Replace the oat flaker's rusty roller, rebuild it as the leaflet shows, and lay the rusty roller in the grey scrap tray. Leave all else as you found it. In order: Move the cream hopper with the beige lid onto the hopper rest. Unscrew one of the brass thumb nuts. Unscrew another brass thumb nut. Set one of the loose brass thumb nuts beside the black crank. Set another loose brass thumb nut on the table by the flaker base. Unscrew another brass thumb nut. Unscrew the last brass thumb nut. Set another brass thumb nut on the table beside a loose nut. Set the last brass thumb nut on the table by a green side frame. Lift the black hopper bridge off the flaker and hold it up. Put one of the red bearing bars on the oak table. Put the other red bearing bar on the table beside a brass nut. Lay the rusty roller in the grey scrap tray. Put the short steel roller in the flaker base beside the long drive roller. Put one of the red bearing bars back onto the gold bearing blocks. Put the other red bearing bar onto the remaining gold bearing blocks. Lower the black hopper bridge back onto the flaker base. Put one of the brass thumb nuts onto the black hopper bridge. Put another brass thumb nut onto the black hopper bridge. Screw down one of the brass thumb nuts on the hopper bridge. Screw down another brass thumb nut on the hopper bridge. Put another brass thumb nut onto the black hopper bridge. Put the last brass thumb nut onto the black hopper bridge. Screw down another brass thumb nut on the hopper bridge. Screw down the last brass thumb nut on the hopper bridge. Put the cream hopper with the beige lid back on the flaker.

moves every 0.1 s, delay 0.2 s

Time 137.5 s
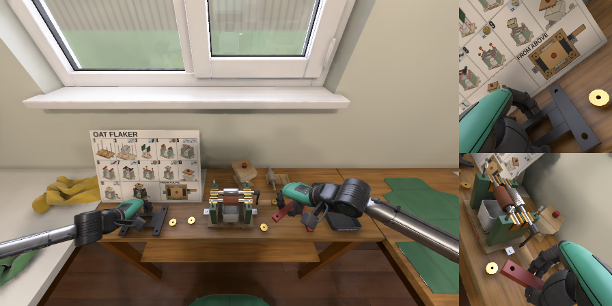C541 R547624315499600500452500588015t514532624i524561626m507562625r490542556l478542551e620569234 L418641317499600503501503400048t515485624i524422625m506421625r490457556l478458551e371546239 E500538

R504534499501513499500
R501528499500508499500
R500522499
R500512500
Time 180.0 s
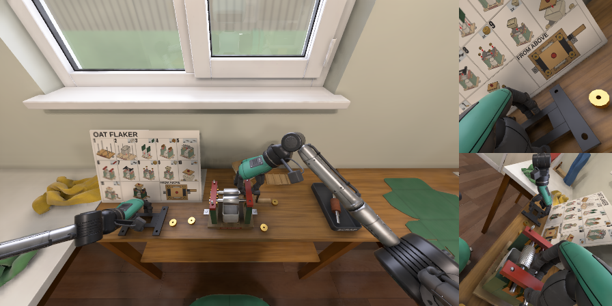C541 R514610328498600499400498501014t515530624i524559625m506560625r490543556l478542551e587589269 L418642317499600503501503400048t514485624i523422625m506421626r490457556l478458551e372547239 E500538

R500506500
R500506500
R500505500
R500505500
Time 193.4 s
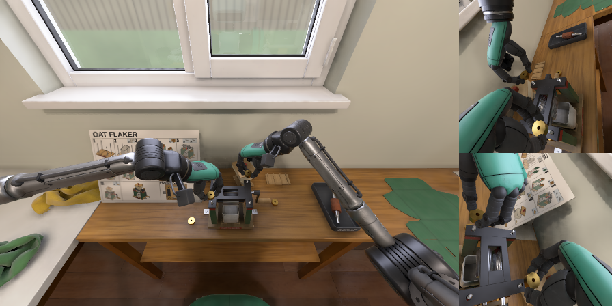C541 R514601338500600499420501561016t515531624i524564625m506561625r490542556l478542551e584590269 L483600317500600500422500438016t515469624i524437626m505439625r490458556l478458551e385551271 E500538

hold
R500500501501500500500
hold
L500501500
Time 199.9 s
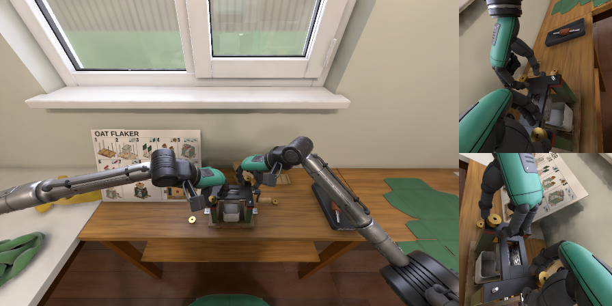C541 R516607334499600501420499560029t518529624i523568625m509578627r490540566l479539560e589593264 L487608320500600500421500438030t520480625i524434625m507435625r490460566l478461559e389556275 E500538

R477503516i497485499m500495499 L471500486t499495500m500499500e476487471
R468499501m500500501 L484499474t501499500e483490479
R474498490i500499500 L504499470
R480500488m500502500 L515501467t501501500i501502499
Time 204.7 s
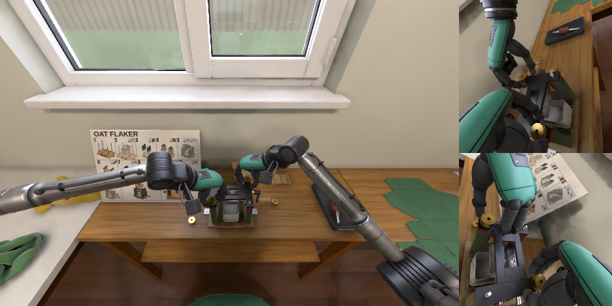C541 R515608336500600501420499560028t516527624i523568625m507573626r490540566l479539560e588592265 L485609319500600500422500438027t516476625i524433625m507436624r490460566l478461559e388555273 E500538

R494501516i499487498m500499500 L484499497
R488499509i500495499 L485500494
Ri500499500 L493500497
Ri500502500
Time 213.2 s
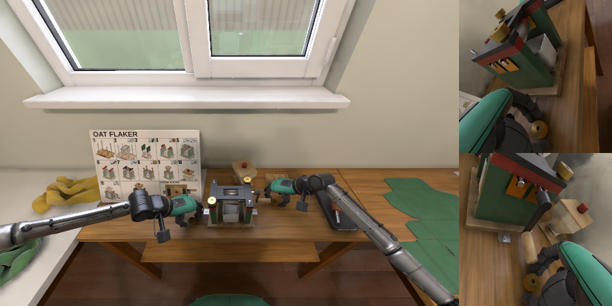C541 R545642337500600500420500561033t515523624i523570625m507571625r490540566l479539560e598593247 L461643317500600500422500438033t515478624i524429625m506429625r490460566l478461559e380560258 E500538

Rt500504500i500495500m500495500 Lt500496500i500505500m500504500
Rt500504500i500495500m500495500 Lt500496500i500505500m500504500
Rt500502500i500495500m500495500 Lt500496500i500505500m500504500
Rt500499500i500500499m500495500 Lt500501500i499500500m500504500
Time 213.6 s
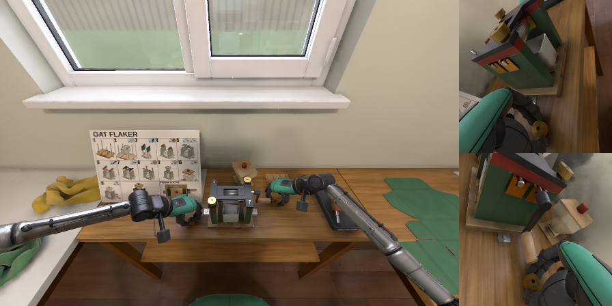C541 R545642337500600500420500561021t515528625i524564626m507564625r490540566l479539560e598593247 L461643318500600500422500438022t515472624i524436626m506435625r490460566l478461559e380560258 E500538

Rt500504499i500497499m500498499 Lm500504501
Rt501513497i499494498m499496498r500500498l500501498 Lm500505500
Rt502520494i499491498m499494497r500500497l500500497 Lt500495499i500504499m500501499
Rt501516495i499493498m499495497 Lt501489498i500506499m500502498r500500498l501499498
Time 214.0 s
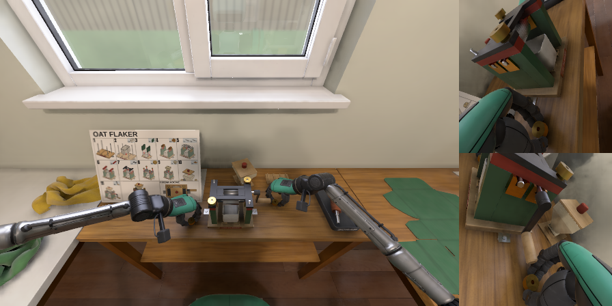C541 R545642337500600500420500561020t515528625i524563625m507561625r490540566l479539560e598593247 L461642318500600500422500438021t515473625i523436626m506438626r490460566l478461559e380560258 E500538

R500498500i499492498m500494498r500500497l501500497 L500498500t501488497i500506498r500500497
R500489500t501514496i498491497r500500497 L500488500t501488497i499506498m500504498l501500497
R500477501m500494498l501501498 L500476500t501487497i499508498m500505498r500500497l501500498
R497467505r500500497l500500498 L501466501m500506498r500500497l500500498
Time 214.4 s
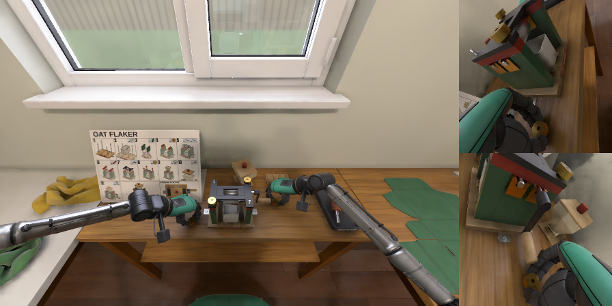C541 R545642337500600500420500561017t515530624i524563626m506562625r490540562l479539556e598593247 L461642317500600500422500438018t515471624i524437625m506438625r490460564l479460558e380560258 E500538

R493461509 L504459503t501486497i498509498l500500498
R487456508t502514496r500501497l500500498 L508454508t502485496i498509497r500500497l500500498
R480453503 L513451512l500499498e502488511
R474453496 L518452517r500499497l500499498e507490519
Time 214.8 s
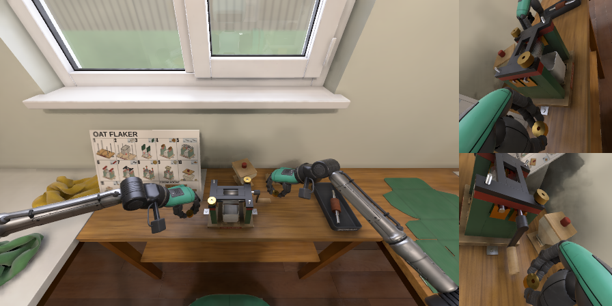C541 R542625340500600500421500561017t515530624i524563625m506561625r491540559l479539553e599590253 L463624319500600500422500438017t515470625i524437626m507439625r490460561l479460555e378554257 E500538

R471455490r499501499l500501499 L522456520t502486496m499505498l500499498e512493526
R469459484t502515496r499501499 L526460525r500499498l500499498
R468464479t502517495i499490497m500493497 L530466527r500499498
R466469474t502519494i498489497m500492496r500501499l500501499 L532476529
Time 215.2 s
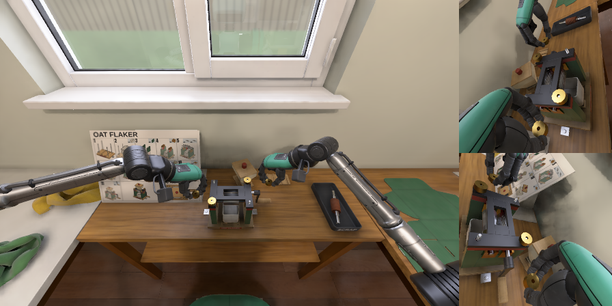C541 R532608337500600500421500561017t515530624i524563625m506561625r490541557l479540552e597589258 L470608326500600500422500438017t515470625i524438626m506439625r490459558l478459552e381551264 E500538

R467476469t503520494i498488497m500491496 L530488528
R472491465i498488496r500501499 L519501518t503485495r499499499
R479506465e495510487 L507510506t503483495i498510497m500506498
R488515476 L500510499t503481494i498512496m500507497
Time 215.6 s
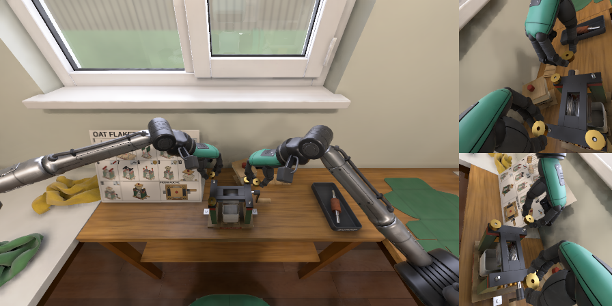C541 R518596325500600501421500561017t515530624i524563626m506561625r490542556l478541551e593589262 L483599338500600499421500438017t515470625i524437626m506439625r490458556l478459551e391552278 E500538

R496516490 L499504498t502487496i499509497m500505498
R500510499499500500500 Lr500499500
R501504501 Lm500504498
Lt502486496
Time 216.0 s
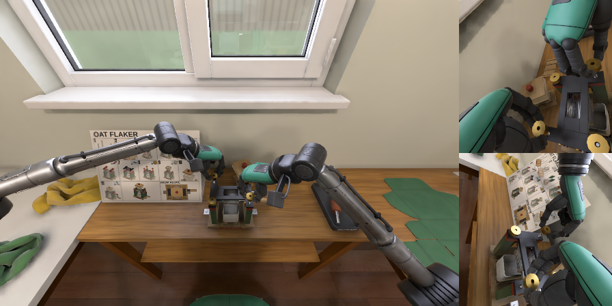C541 R514602317500600500421500561016t515530624i524562626m506560625r490543556l478541551e593593258 L484602338500600500422500438017t515470624i524437626m506439625r489458556l478459551e393553280 E500538

hold
hold
hold
R500500500 L500501500
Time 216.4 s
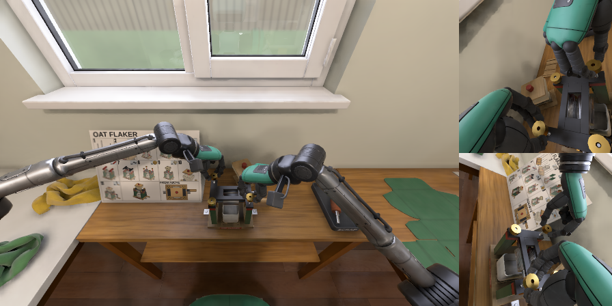C541 R514603317500600500421500561016t515530624i524562626m506560625r490543556l478541551e593593257 L484603338500600500422500438017t515470624i524438625m506439625r490457556l478459551e393553280 E500538

R500502500 L499503500
R500504500 L499505500
R500505500 L499505500
R500505499 L499506499
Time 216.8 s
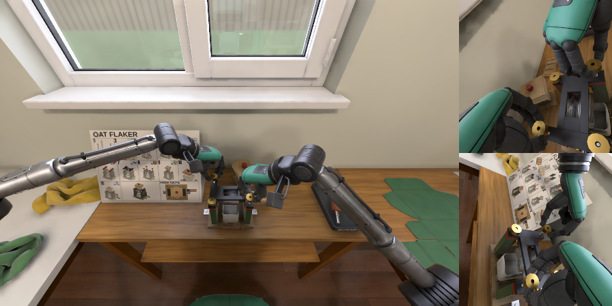C541 R514603317500600500421500561016t515530624i524562626m506560625r490543556l478541551e593593257 L483603338500600500422500438017t515470624i524438625m506439625r490457556l478459551e393553279 E500538

R500505499 L500506499
R500506499 L500505500
R500506500 L500506500t502485496i498510497m500504499
R500505500 L500505500t502486496
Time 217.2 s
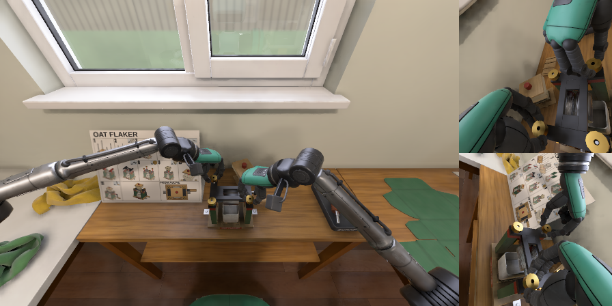C541 R514606317500600500421500561016t515530624i524562626m506560625r490543556l478541551e593593256 L483606338500600500422500438017t515470624i524437625m506439625r490457556l478459551e393554279 E500538

hold
hold
Rt502518494i498490497m500494497 Lt502487496i498509497
Rt501507498i499496499m500497499 Lt501495499i499504499m500502499
Rt500499500i500501500m500501500 Lt500501500i500499500m500499500
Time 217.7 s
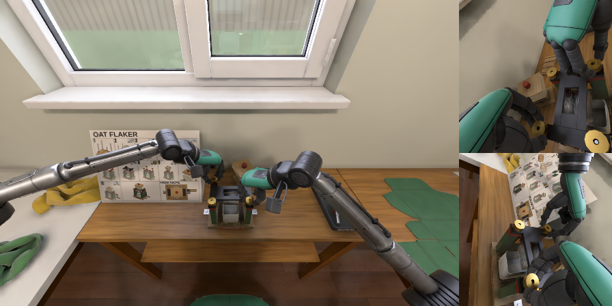C541 R514607317500600500421500561018t515529624i524563626m507561625r490543556l478541551e593593255 L483608339500600500422500438018t515471624i523437626m506438625r490457556l478459551e393555279 E500538

Rt500499500 Lt500501500
Rt500498500i500501500m500502500 Lt500502500i500498500m500498500
Rt500498500i500502500m500502500 Lt500502500i500498500m500498500
Rt500496500i500504500m500504500 Lt500504500i500497500m500496500
Rt500497500 Lt500502500
Rt500499500m500503500r500499502l500499501 Li500498500m500497500r500501502l500501501
Rr500499504l500499503 Lr500503504l501503503
Rl500499503 L500500499r500502507l501502505
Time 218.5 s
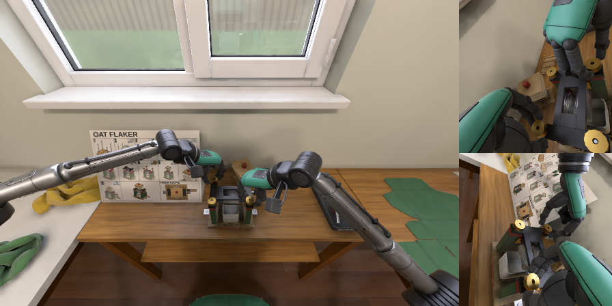C541 R514607317500600500421500561027t515525624i524568626m507566625r490543556l478541551e593593255 L483608338500600500422500438027t514475624i524433626m506433625r490457556l478459551e393555279 E500538

R494500502m500501500r500499506l501499505 L494499495l501501503
R486501505 L488499489r500500504l500500502
R481500502t500501500r500499505l500500503 L492499480l500500502
R481500496r500500502l500500502 L502501473i499506499r500500502
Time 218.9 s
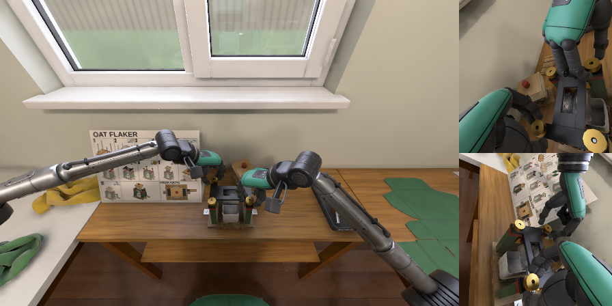C541 R512607318500600500421500561030t514523625i524568626m507567625r490541562l478540556e591594256 L481607337500600500422500438030t514475624i524429626m506430626r490459563l479461556e390555277 E500538

R495500482t503512499r500500502 L513502490i499508498m500512497r500500502
R514500470t502516498 L520502519i500503499m500517496l501500502
R526500484t501508499l500500501 L514500532i501500500m499512497e522500522
R527500509t499500500 L502499526i500499501m500505499
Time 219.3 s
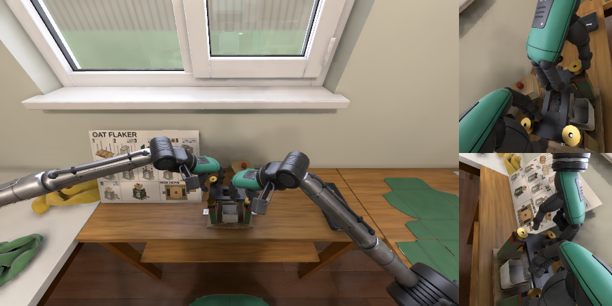C541 R508607315500600499421500561032t515521625i524568626m507568625r490540565l478540558e590595256 L483608331500600500421500438030t514475624i524433625m507426627r490459565l478461558e390555276 E500538

R527500522 L494499522m500498501
R529501527m497491498l501499501 L493501522t495493499m500495501
R509502525i498496499m497482496 L484501510t495490498
R482503522t500499500i495485498m499487497 L472501492t498493499
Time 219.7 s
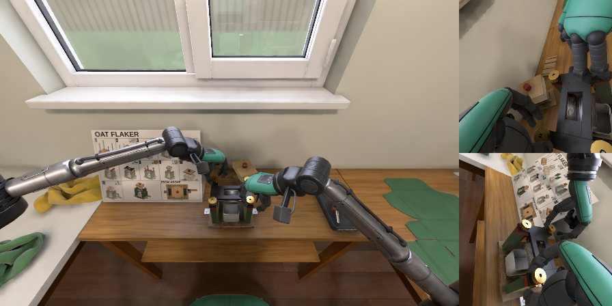C541 R518607314499600500420499560034t515527624i525571626m509582628r490540566l478540559e598592252 L486608342500600500422500438033t519482625i524432626m506437624r490460566l479461559e397556283 E500538

R469501507i497487498m500498500 L480499477t500499500
R473498492i499497500m500502501 L500499471
R480498487i500501500m500504501 L512500468
R482499486t508505500 L517501464t501501500i501508498
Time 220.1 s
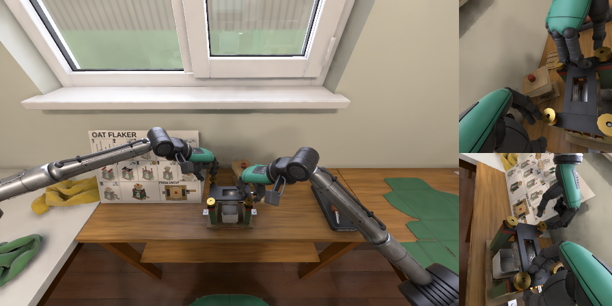C541 R513608321500600499421500561025t514525624i523566625m506564624r490540566l479539560e591593257 L477608340500600500422500438025t514473624i523432626m506432625r490460566l479461559e389554276 E500538

R495499476t514511500i501502500 L520501484i501515497
R512498465t515518499 L522502513i500508498m501514498e523503524
R523499482 L513500530i500501500m501511498
R526501509t500502500 L501500527i500498501m500503500
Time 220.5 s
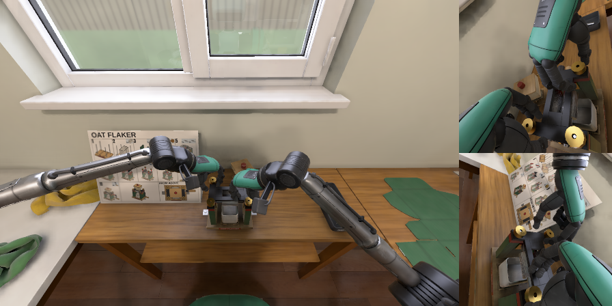C541 R508608315500600499421500561035t512518625i523567625m506568625r490540566l479539560e590594256 L483608332500600500422500438030t515474624i523432625m506425626r490460566l479461559e390556276 E500538

R527501524t497497501 L495500523m500499500
R531501528m498493498 L493501523t493495499
R510503525t498498500m497483497 L484501510t493490499m500498500
R483503522i495485499m499488497 L472500492t497492499
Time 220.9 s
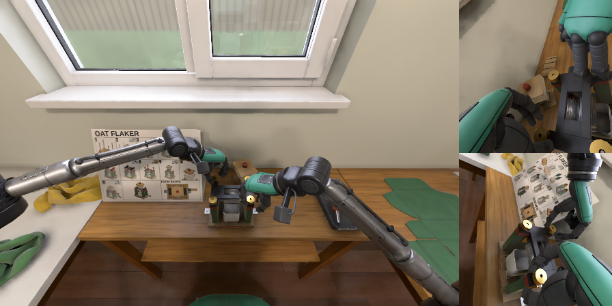C541 R518607314499600500420499560033t517528624i525570626m509582628r490540566l479539560e599591252 L486607342500600500422500438033t520482625i524433625m506434625r490460566l479461559e397555283 E500538

R469500507i497487498m500498500e471511520 L479500477t500498500
R473498492i499497499m500502500 L499499471t501501500
R479499487i500501500m500503501 L513500468
R482500486 L519501464i501508499
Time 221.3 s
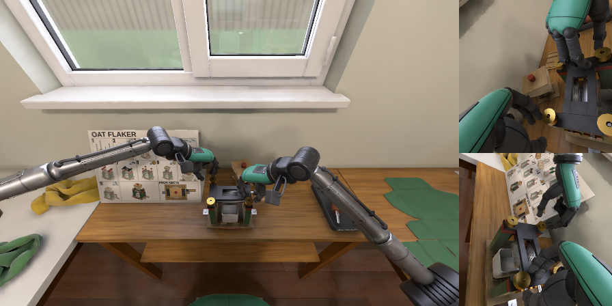C541 R513608321500600499421500561025t515525624i523566625m506565624r490540566l479539560e591593257 L476608340500600500422500438025t514472624i524432626m506432625r490460566l479461559e389554276 E500538

R496499477t512513500 L520501484i500515498
R513499466t513519499 L523502512i499509498m502514497e523503523
R523499482 L513500529i500501499m501511497
R525500509t500502500 L501500527i500498500m500503499
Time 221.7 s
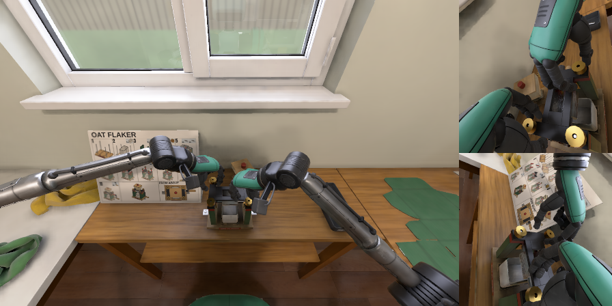C541 R508608315500600499421500561034t512518625i523567625m506568625r490540566l479539560e590595256 L483608332500600500422500438030t515474624i524432626m506425627r490460566l479461559e390556276 E500538

R527501524t497497500 L495501524t499499500m500499501
R531501529 L495500523t496495499
R510502525m497483496 L485500510t496491499
R483503522i496486498m499488496 L471500491
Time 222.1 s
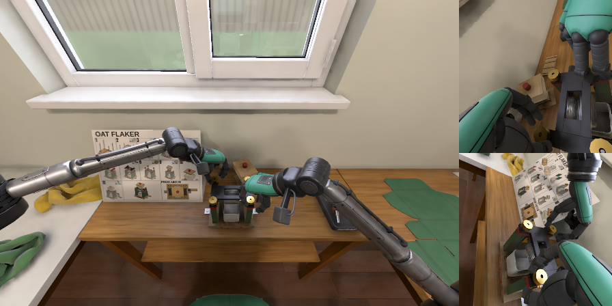C541 R518607314499600500420499560032t517528624i524569626m509582628r490540566l479539560e599592252 L486608343500600500422500438033t518481625i524433625m506434624r490460566l479461559e397556283 E500538

R469501507i498488498m500498499 L479499477t500499500
R473498493i500497500m501502501 L500499471
R480499487i500501500 L513500469
R482499487 L518501464i501508499
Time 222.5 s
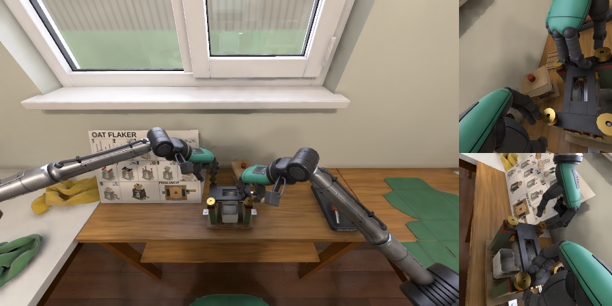C541 R513608321500600499421500561026t514525624i524566625m506565624r490540566l479539560e592593257 L476608340500600500422500438026t514473624i523432625m506432625r490460566l479461559e389555276 E500538

R496499477t512513500i500502500 L520501484i501515499e508501509
R513499466t513519499 L523502512i500509499m501514497
R523499482 L513500530i500501500m500511497
R525500510t499502500 L501500527i500498500m500503499
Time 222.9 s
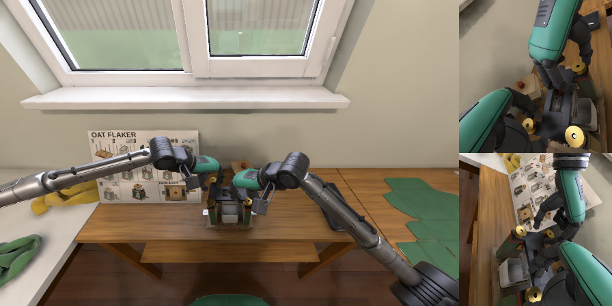C541 R508608315500600500421500561034t512518625i524567625m507567625r490540566l479539560e590594256 L483608331500600500422500438030t515474624i523432625m506425627r490460566l479461559e390555276 E500538

R527501524t497497501 L494500523m501499500
R531501529 L494501523
R511503526m496484497 L485500511t495491498
R483503522t499499500i496486499m498487497 L472500492t498494499
